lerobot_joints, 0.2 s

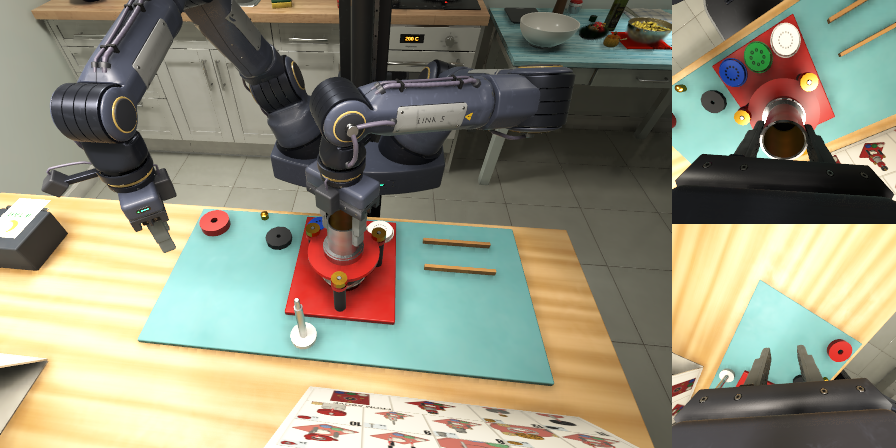R joints -7 33 -13 70 -14 77 54, 549 -283 1042, 0 0 -100, -81 -58 0, 37. L joints 7 61 72 80 -67 97 -147, 487 6 1021, 0 0 -100, 54 84 0, 55. Torso joints 513. Base. Camera 912 59 1495, -67 -10 -73, -12 99 -3
{"right_j1.pos": -6.8, "right_j2.pos": 32.6, "right_j3.pos": -12.5, "right_j4.pos": 70.3, "right_j5.pos": -13.8, "right_j6.pos": 76.5, "right_j7.pos": 53.6, "right_grip.pos": 34, "left_j1.pos": 6.6, "left_j2.pos": 61.4, "left_j3.pos": 71.8, "left_j4.pos": 79.7, "left_j5.pos": -66.7, "left_j6.pos": 97.4, "left_j7.pos": -147.4, "left_grip.pos": 50, "t1.pos": 512.9, "forward.pos": 0.0, "left.pos": 0.0, "turn_left.pos": 0.0}

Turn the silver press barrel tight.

{"right_j1.pos": -6.8, "right_j2.pos": 32.7, "right_j3.pos": -12.5, "right_j4.pos": 70.3, "right_j5.pos": -13.8, "right_j6.pos": 76.5, "right_j7.pos": 53.6, "right_grip.pos": 34, "left_j1.pos": 7.0, "left_j2.pos": 61.6, "left_j3.pos": 72.4, "left_j4.pos": 80.1, "left_j5.pos": -67.0, "left_j6.pos": 97.8, "left_j7.pos": -154.7, "left_grip.pos": 60, "t1.pos": 513.0, "forward.pos": -0.1, "left.pos": 0.0, "turn_left.pos": 0.0}
